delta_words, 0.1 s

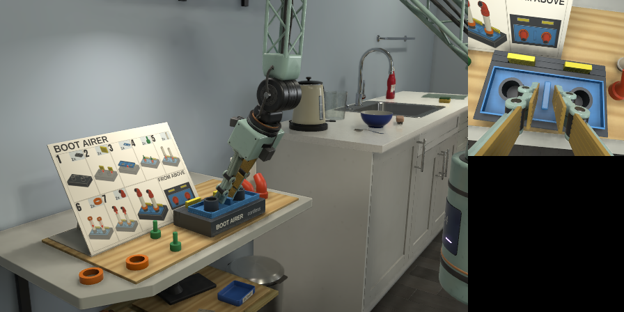R -23 423 1287, -40 86 31, 63 1 78, 27. Base. Camera 518, 0 24 97, 100 0 0

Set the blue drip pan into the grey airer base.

R left 4 up 30 near 13 ccw 1 close 1 B500500500
